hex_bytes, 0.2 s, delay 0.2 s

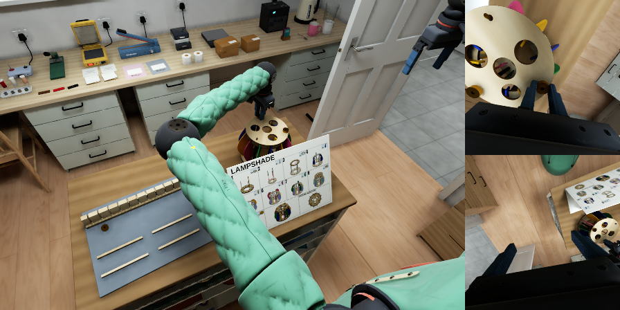R 602 435 745, 0 100 0, -95 0 -31, 110. L 145 782 903, 1 100 0, -57 1 82, 23. Base. Camera 970, 2 76 65, 100 -3 0

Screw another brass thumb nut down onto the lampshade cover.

8008008008008008000008098088028127FAD32E3B800800800
